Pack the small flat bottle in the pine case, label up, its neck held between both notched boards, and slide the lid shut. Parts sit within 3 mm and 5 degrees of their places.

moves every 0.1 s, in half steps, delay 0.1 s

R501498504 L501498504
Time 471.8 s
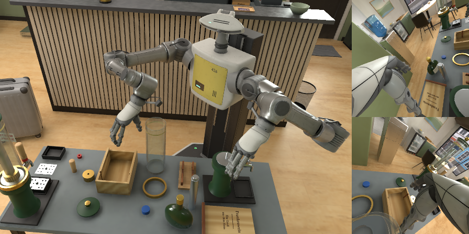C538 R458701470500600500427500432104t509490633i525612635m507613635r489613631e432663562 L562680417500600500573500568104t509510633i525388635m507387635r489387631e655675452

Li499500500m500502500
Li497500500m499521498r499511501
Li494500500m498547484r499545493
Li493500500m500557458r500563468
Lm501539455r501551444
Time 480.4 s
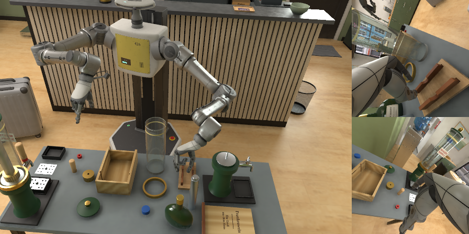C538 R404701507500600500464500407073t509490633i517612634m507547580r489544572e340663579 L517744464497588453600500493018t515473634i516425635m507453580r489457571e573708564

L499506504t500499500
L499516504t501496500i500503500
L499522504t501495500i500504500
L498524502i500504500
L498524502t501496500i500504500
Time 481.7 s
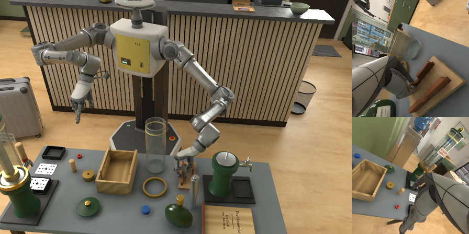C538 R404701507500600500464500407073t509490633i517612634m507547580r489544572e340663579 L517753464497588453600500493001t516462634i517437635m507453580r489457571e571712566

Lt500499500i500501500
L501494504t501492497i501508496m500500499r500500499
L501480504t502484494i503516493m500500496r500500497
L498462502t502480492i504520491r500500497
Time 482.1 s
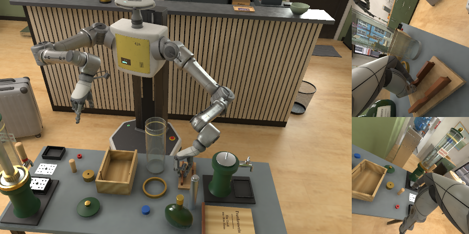C538 R403701507500600500464500407073t509490633i517612634m507547580r489544572e340663579 L517753465497588453600500493000t517460634i518440635m507453580r489457571e571712566

L498438502t502481493m500500497r500500497
L498418502t502482493m500500497r500500497
L500402502t502482493i493518491m500500497r500500497
L498396502t503482493m500500497r500500497
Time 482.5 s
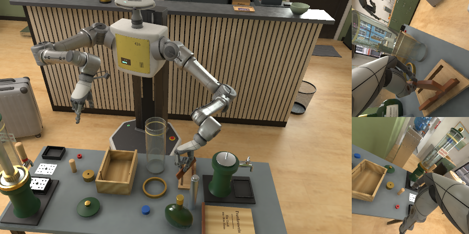C538 R404701507500600500464500407073t509490633i517612634m507547580r489544572e340663579 L517741465497588453600500493000t517458633i530444634m507453575r489456567e573707565

L498396502i494519491m500500497r500499497
L498402502t504482493i498519491m500500497r500499497
L500422502
L500446502t505481492i503518492m500499497r500499498
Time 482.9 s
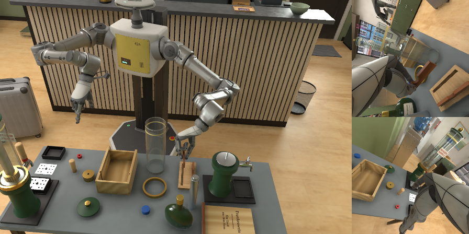C538 R403701507500600500464500407073t509490633i517612634m507547580r489544572e340663579 L517721465497588453600500493000t517459634i518441635m507453571r489456563e575697561

L500474502
L498488502
Lt505480492m500499499r500499499
L498498502
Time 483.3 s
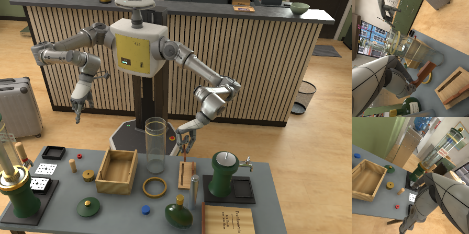C538 R404701507500600500464500407073t509490633i517612634m507547580r489544572e340663579 L517714465497588453600500493000t517459633i517441635m507452568r489455561e575694560

hold
R498490502e502494498 L498490502e495496495
R498476502e502480498 L498474502e495482495
R499458504e502464498 L499458504e495466495
R499446504e504454497 L501446504e495456495
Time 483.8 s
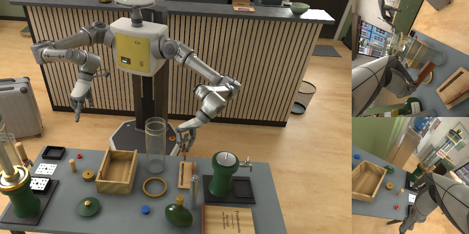C538 R403697507500600500464500407073t509490633i517612634m507547580r489544572e340660579 L517710464497588453600500493000t517459633i518441635m507451568r489454560e575692560

R499442504e504450497 L501442504e497450495
R498450502e504454497 L498448502e497454495
R498460502e504462497 L498458502e495462495
R498458502e504462497 L498458502e495462495
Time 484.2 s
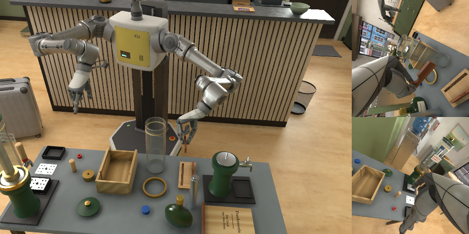C538 R403686507500600500464500407073t509490633i517612634m507547580r489544572e340650579 L517699465497588453600500493000t517459633i518441635m507451568r489454560e575682560

R498460502e504464497 L498460502e495464497
R499472504e502470498 L499470504e496470499
L499488504
hold
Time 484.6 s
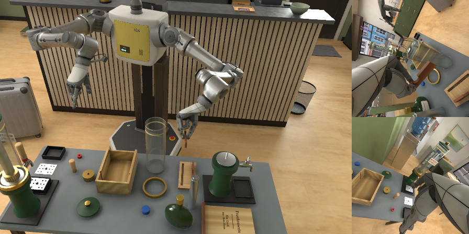C538 R403680507500600500464500407073t509490633i517612634m507547580r489544572e340642579 L517693464497588453600500493000t517459633i518441635m507451568r489454560e575674560

hold
hold
hold
L496476503498492502500
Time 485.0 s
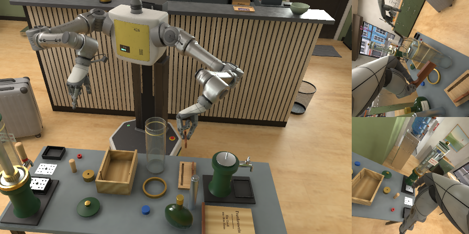C538 R403680507500600500464500407073t509490633i517612634m507547580r489544572e340642579 L517693464497588453600500493000t517459633i518441635m507451568r489454560e575674560

R498496502 L494454501499482504500
L483432495500474508500
L471422486498468509500
L452424477496464511500
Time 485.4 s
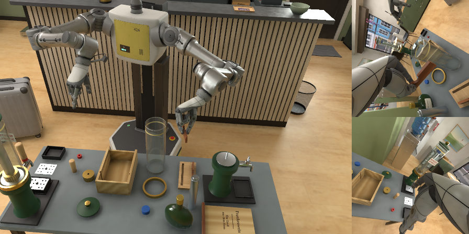C538 R403680507500600500464500407073t509490633i517612634m507547580r489544572e340642579 L515684463500588453600504507000t517459633i518441635m507451568r489454560e575671560

L437436472496464511500
L425454470496464511500
L414470470494464509500
L407488474494464509500
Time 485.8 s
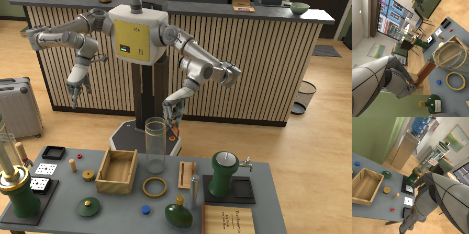C538 R403680507500600500464500407073t509490633i517612634m507547580r489544572e340642579 L502672457506588452594512533000t517459633i518441635m507451568r489454560e569668552

L404502479492462510500
L405518485492462510500
L406530489491464508500
L407540494489464508500
